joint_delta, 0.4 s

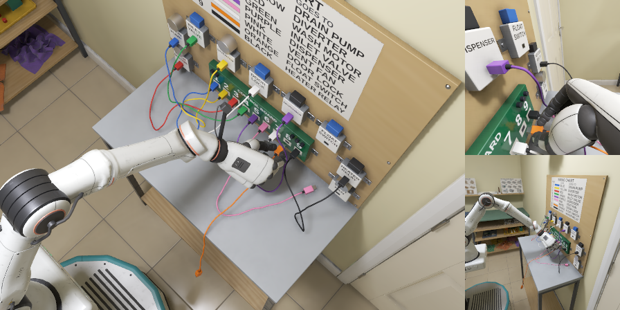R joints 4 34 97 106 -41 3, 816 -173 121, 70 -1 -71, -3 -100 -2, 2, tips 20 51 177, 22 85 179, 9 64 89, -15 61 79, -31 60 72. Torso joints 493. Base. Camera 362 -459 1368, 27 27 -92, 69 -72 -1

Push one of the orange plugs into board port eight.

R500500500500500500498t502512497i502488497m500500500r500500500l501500500 B500500500
